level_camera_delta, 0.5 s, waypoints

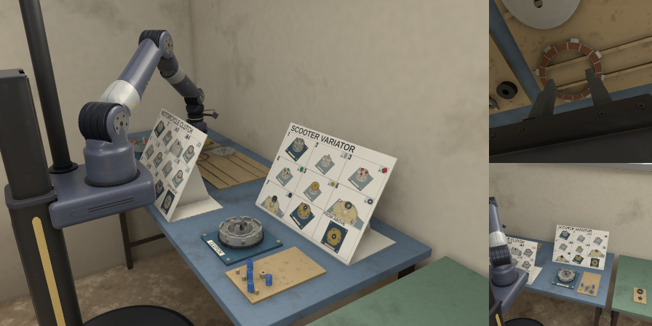R -215 578 1656, 1 100 0, 53 -1 -85, 46. Base. Camera 639, -1 37 93, 100 2 0

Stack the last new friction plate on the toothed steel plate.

R501501498500500500500 B500500500
